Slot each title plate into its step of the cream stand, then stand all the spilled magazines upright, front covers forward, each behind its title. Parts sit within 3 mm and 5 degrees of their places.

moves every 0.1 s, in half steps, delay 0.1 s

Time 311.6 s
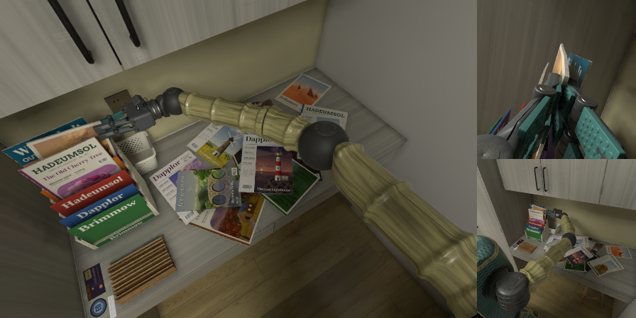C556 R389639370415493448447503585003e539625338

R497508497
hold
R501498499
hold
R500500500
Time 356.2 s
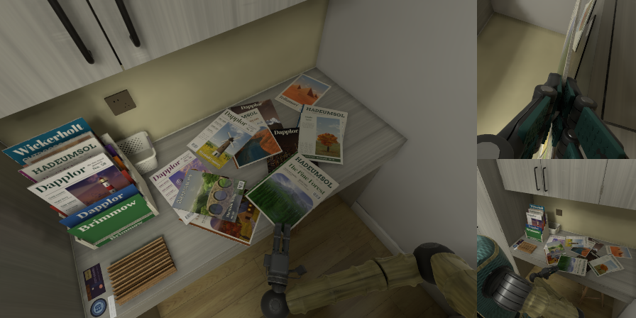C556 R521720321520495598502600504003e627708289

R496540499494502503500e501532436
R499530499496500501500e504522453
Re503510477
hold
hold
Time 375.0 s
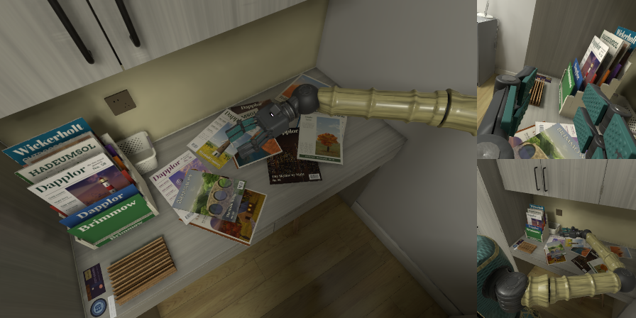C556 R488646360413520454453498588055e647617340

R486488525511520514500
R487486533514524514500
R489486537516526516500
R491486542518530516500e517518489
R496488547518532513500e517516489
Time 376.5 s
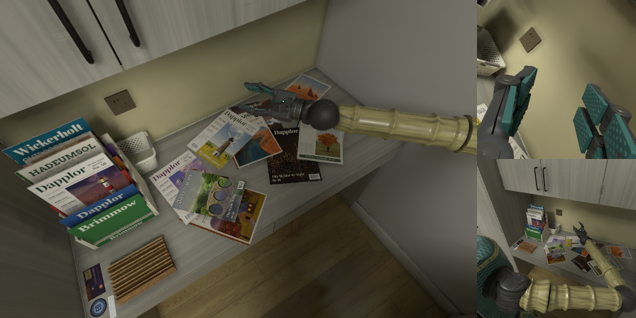C556 R498641400412507547536444575055e661632329

R576524540511542475500e520520480
R581526533508540469500e520518480
R585528525506536466500e520514480
R586530518504534465500e520514480
R586532513501532465500e518514482
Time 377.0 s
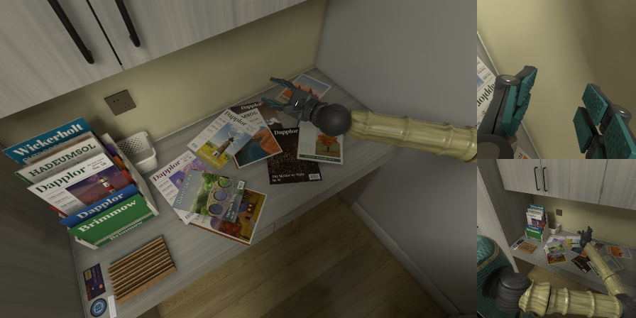C556 R519648410439521577542427553055e667636324

R583530504499530465500e517512483
R583528499497526463500e517510483
R581526493496524465500e516508484
R574526489493522467500e513508487
R568522486490518467500e511506489
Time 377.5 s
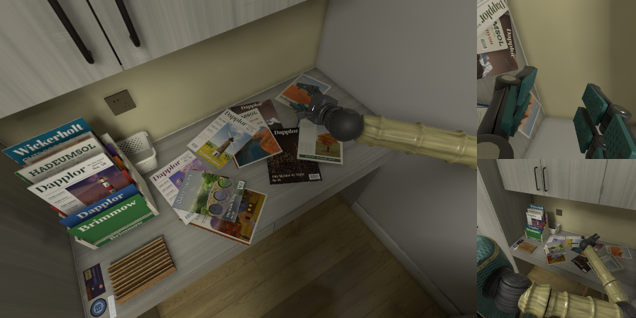C556 R543656412470536588528415545055e673639318

R564518484492516469500e511506489
R558516482492514472500e510504490
R552512482492512475500e510504490
R544512482492510480500e506504492
R534510483492510483500e501506496
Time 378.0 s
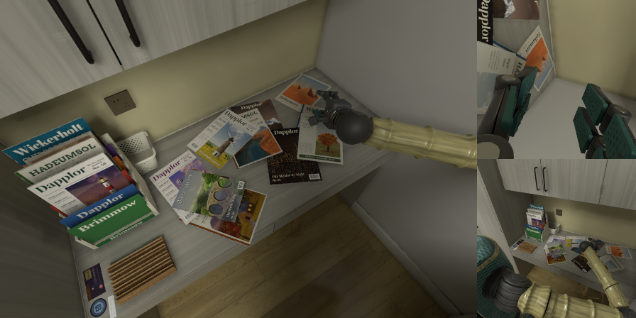C556 R560661407494548587510413549055e676640315

R527508487494508486500e500506497
R520504492496504490500e504502496
R513502493497502494500
R504500496499502496500
hold
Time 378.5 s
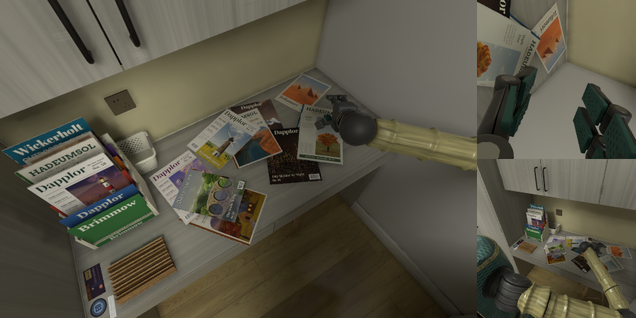C556 R567663404504553585503415553055e678640313

hold
hold
hold
R510516504496500499460e510484499
R523534511492500497460e516468499
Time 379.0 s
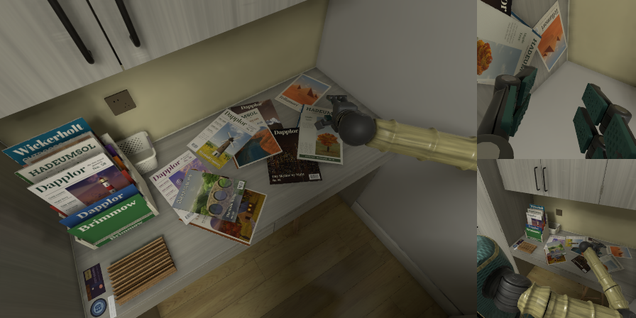C556 R568663404505553585503415553055e677640314

R537552520487500499460e520458497
R547570524483500497466e518470493
R554584528482500496500
R552594530482500496500
R545598531482500496500
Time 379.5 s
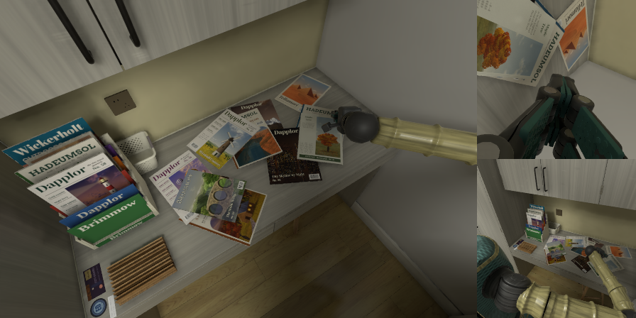C556 R578679410507563577501422563000e681633312

R530596533487500499500e492524500
R494588528501500501500e475548506
R458576523516500504500
R438556514523500506500
R435542506523500506500
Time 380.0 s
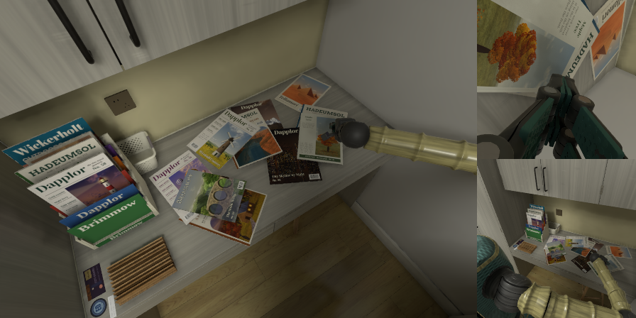C556 R581705419507566575501425566000e677642314

R452538500518500504500
R470540499511500503500e476540499
R484536499507498501500e484532496
R493528499
R496516499
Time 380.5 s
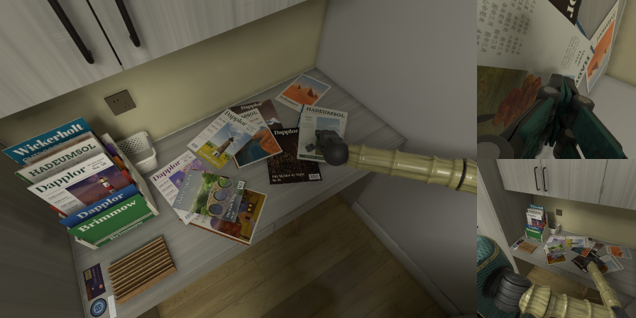C556 R571716420505556583503417556000e669654315

hold
hold
hold
R500500497
R499506499
R500510500
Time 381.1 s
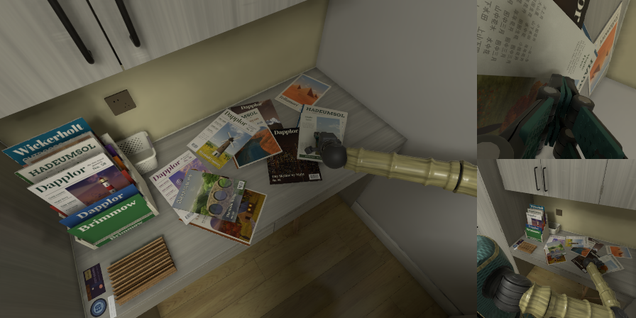C556 R570719420504555583503417555000e668655315

R500510500
R499510499
R499510499
R499510499
R499510499
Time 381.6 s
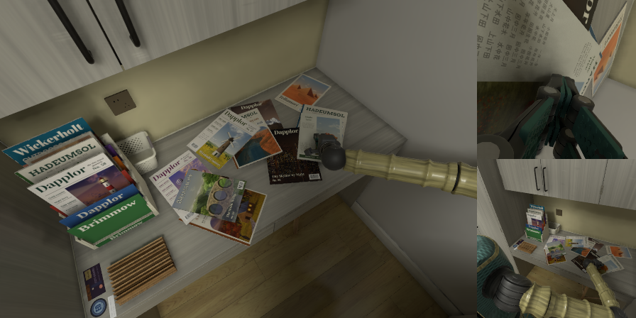C556 R570722420504555583503417555000e667656314

R499510499
R499498499
hold
hold
hold
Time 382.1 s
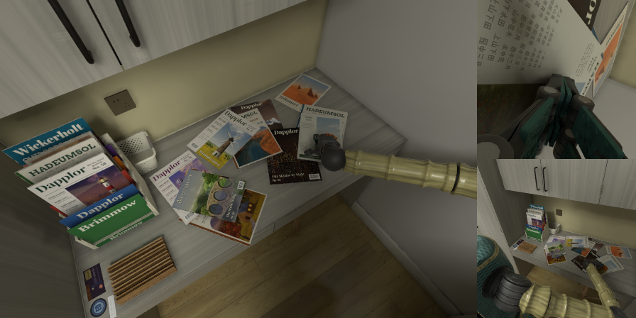C556 R570723420504555583503417555000e667656315

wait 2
R499502499
R499506499
R499510499
hold
R500508494
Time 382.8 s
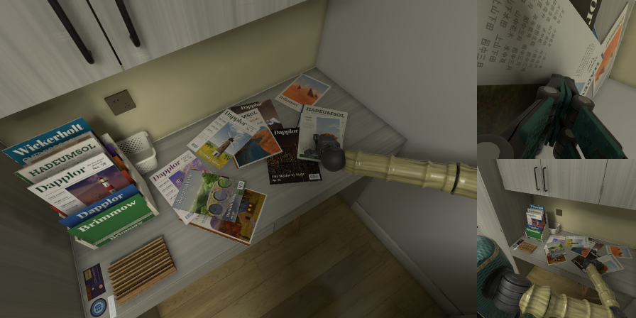C556 R570723420504555583503416555000e667656315

R503508477
R504508462
R506508455
R506506455
R506506455
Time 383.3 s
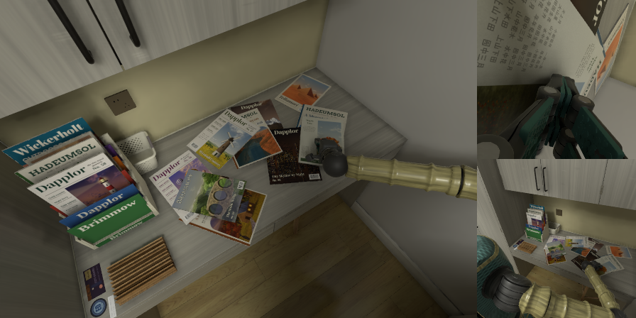C556 R571723413504555584504416554000e670655313

R504506453
R506506452
R506506455
R506506455
R506506455
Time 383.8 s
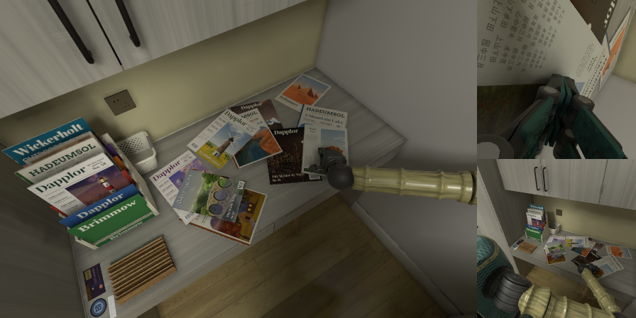C556 R572723401504555584504416555000e675652310

R506506455
R504506453
R504506453
R506506455
R506506460
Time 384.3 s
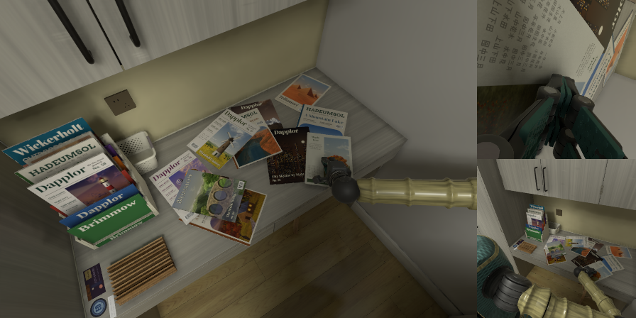C556 R574724388504555584504416555000e679650307

R503506469
R501504482
R501504493
hold
hold
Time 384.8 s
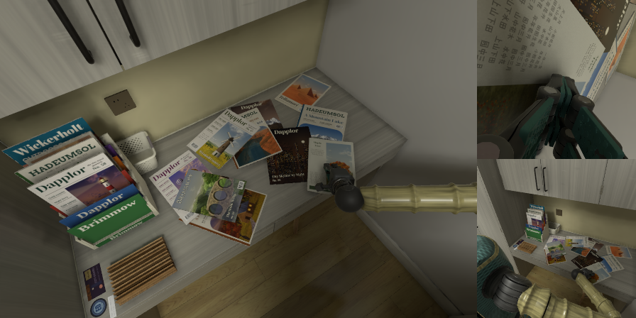C556 R574724383504555583503416555000e681649306

R500482497
R503462492501502499540
R510458465510502499540e518488487
R517468435518500499540e524494476
R523484409525500497537e524504470
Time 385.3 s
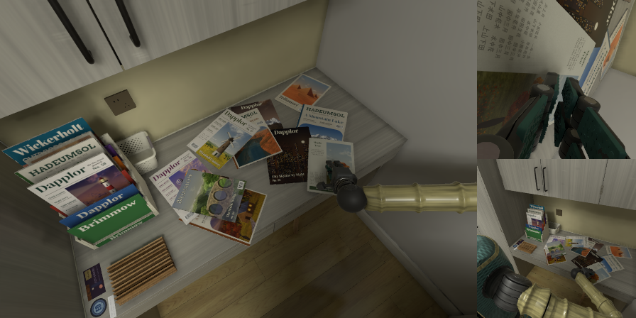C556 R576718379505553585503415553019e683647305

R527496397531502497500e520514469
R528502393533502499500e514522469
R527506397534502497500e508530472
R521524417537502497500e493548476
R514544441540502497500e480566477
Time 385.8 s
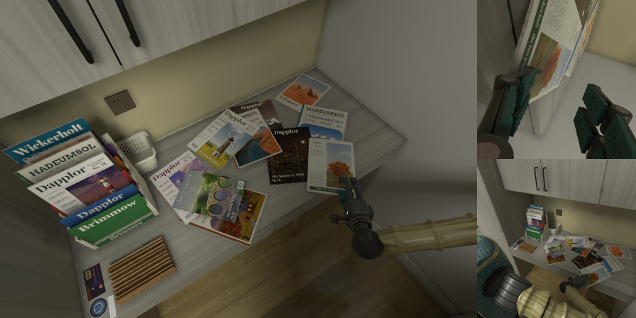C556 R583716353507528596502404528056e688650297

R506554475534502497500e473566484
R501550504528500497500e472554492
R501530533517500497500e482528501
R503512545
R504502544500500500500
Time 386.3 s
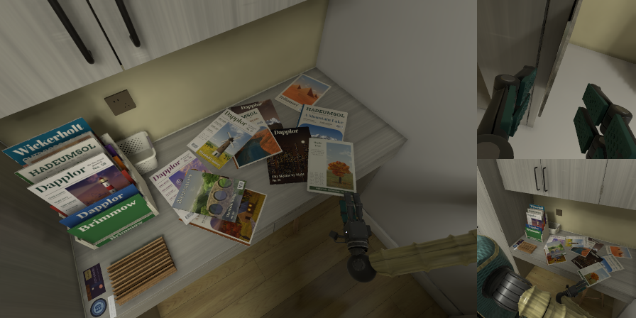C556 R585728349508501600500400501056e683663294

R503500534500500500460
R501500518500500500460
R500498506500500500460
R499498499500500500462
hold
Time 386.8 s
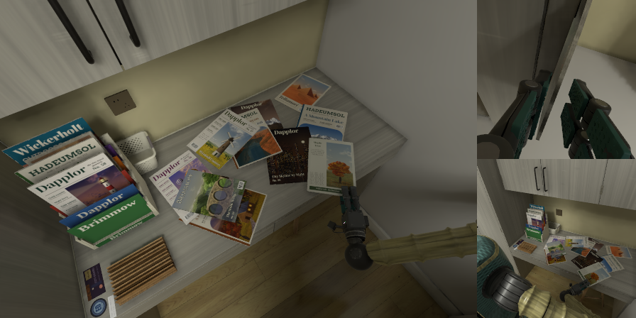C556 R586728357508500600500400500014e682662296

hold
R500500500
hold
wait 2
R500476500504500501500
R499454499511500503500
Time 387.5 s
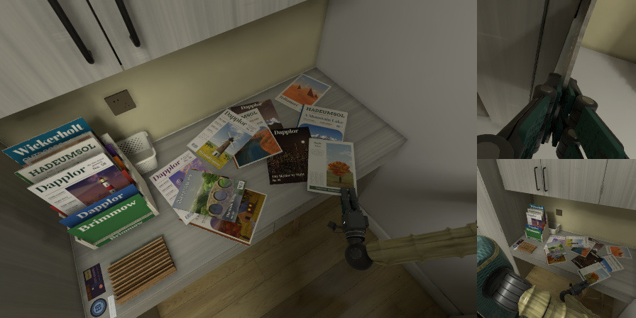C556 R586728356508500600500400500003e682662296

R496438499516496504500e513480499
R493436496517488506500e518474496
R490456493513476504500e527462496
R483482492507464501500e530456496
R479494493503456500500e528452494
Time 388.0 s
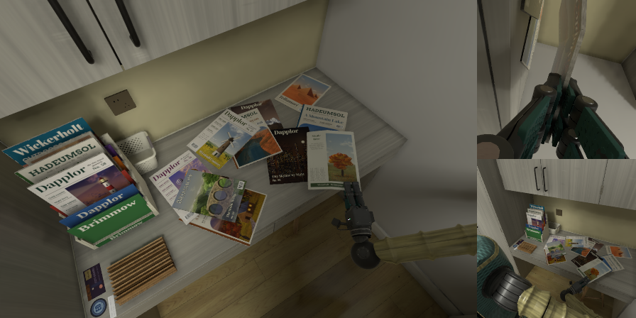C556 R584714356498490599504401490003e687655296

R476500493500454500500
R475502494500454500500
R472506500501454499500
R469506503499454499500
R469510503497456497500
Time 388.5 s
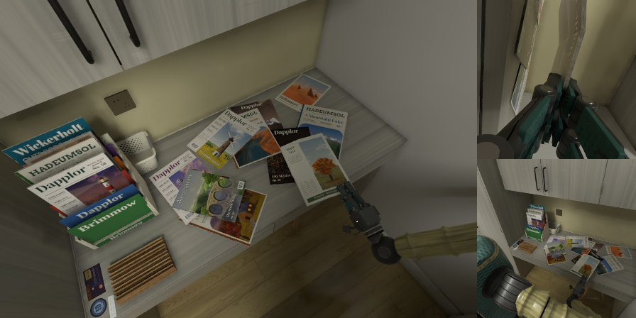C556 R578714354457489590508401492003e693642295

R473516504499464496500
R479526504497474494500
R487536501494484494500e497508500
R494542500494492492500e496514499
R496540499496498493500e493518501
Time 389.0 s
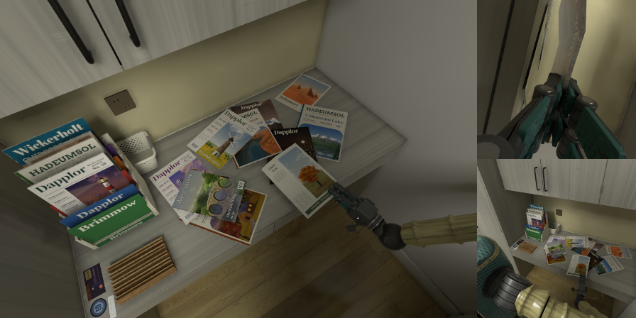C556 R572720355432495573505400498003e694638296

R497532500497500494500e493516501
R500518500
hold
hold
hold
